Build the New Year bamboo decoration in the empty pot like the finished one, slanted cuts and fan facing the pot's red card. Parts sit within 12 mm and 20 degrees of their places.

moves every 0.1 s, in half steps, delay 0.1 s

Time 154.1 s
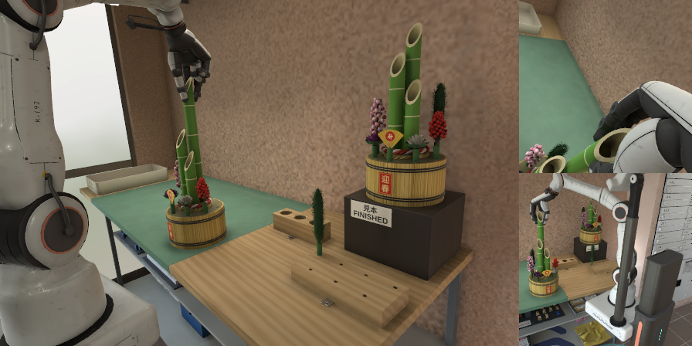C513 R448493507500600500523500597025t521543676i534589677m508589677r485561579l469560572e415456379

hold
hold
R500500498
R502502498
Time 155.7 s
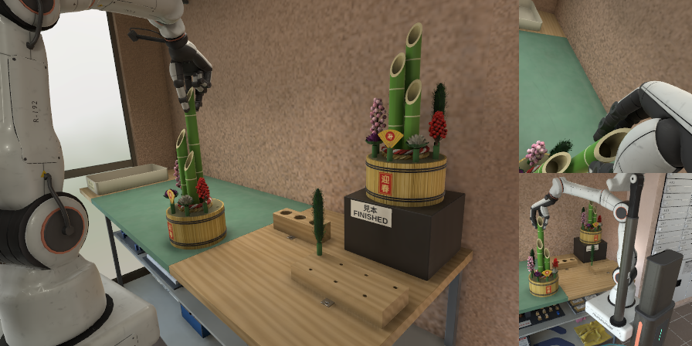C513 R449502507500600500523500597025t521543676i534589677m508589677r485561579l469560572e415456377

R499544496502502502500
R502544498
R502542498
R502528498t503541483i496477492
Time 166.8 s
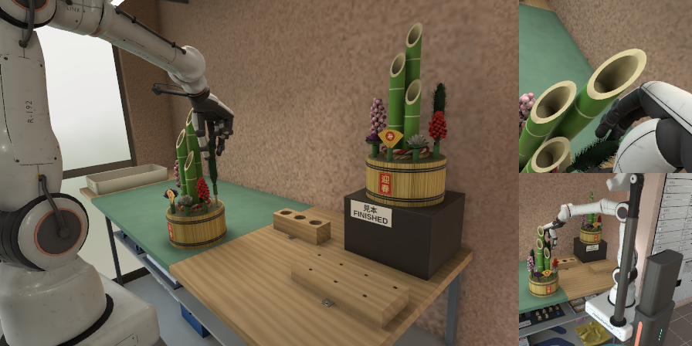C513 R463539500500600501531499595042t521536677i534599678m509598677r486560582l469559574e415455375

Rt502506499m500497499
hold
hold
R501496496
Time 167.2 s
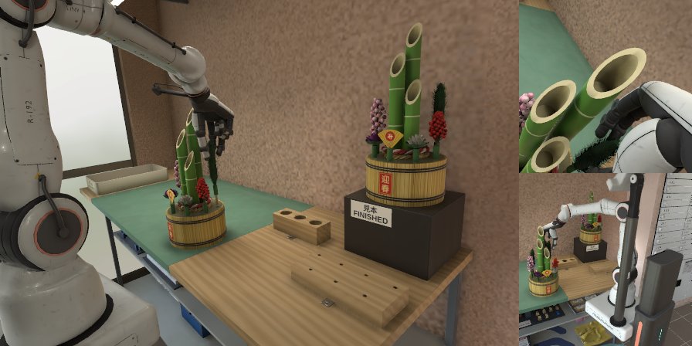C513 R463539500500600501531499595042t522535677i534599678m509598677r486560582l469559574e415455375

hold
hold
hold
R499502496
R501504492
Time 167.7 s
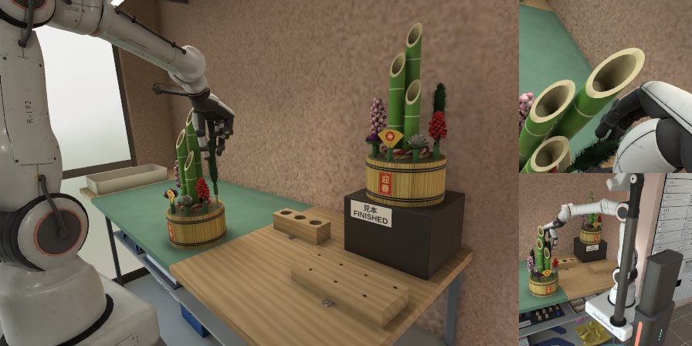C513 R463538500500600501531499595042t522535677i534599678m509598677r486560582l469559574e415455374

R501506494
R499506496
R500508498
R500508498
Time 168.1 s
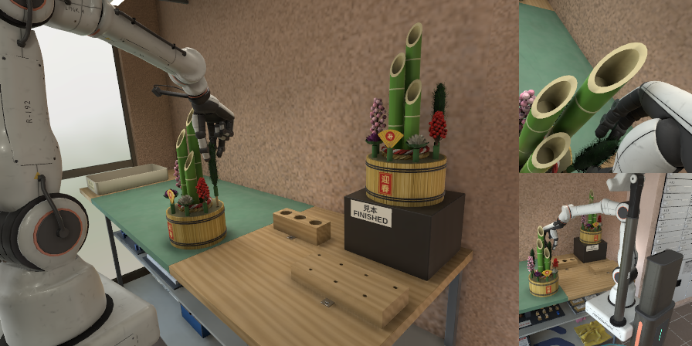C513 R463540499500600501531499595042t522535677i534599678m509598677r486560582l469559574e415455374

R500510498
R500510498
hold
hold
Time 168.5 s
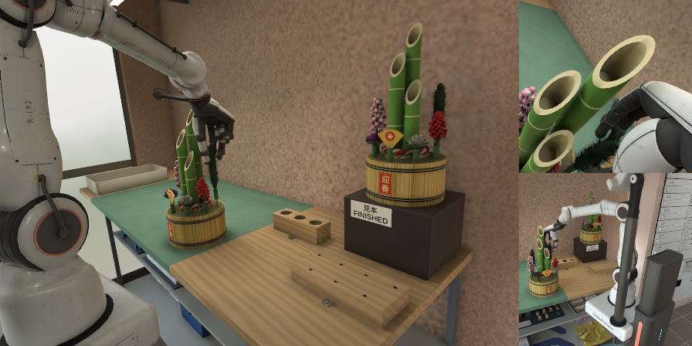C513 R463542499500600501531499595042t522535677i534599678m509598677r486560582l469559574e415455375

hold
R502504502498500500500
R503512504496500501500
R501516504
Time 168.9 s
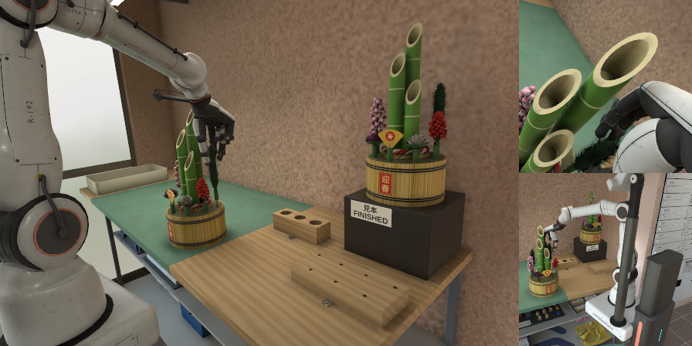C513 R464543500499600500531500595042t522535677i534599678m509598677r486560582l469559574e415456375

R500518500
R500518498
R499518496
R500512498
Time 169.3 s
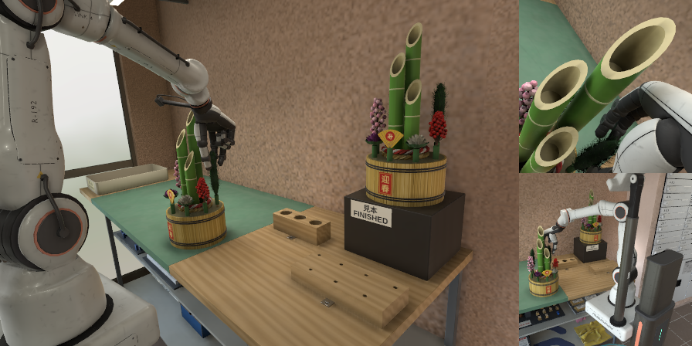C513 R464547500499600499531501595042t522535677i534599678m509598677r486560582l469559574e416456377

R502508498
hold
R499500496
hold
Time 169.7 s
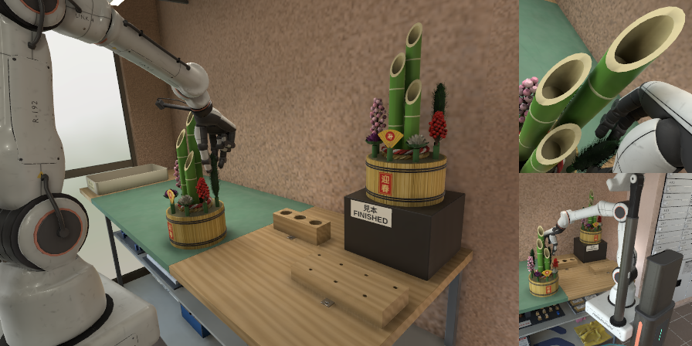C513 R464549500499600499531501595042t522535677i534599678m509598677r486560582l469559574e417456378

hold
Rt500505499m500499499
Rt500502500i500499500m500499500
Rt500499500i500501500m500501500
Rt500499500i500502500m500501500
Rt500498500i500502500m500502500
Rt500497500i500503500m500503500
Rt500493500i500505500m500506500r500499502l500499502
Rt500492500i500506500m500507501l501498505
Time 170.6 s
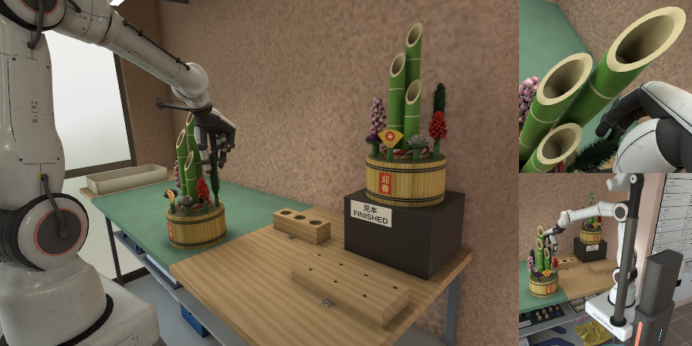C513 R464549500499600499531501595047t521533677i534602678m509600677r486560582l469559574e417456378

Rr500496505l500499505
Rr500498508l501498507
Rm500501500l501499506
Ri499500500m500501500r500501505l501498504
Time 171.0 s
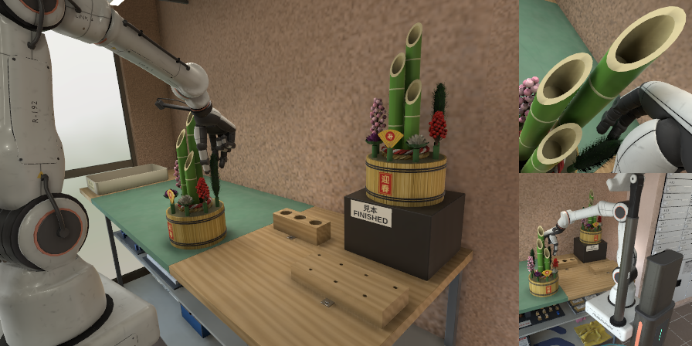C513 R464549500499600499531501595060t521525677i534608678m509607678r486556587l469557580e417456378

R500496498r500500503l500500502
R500478498r500500503l500500501
R500456498
R502440498
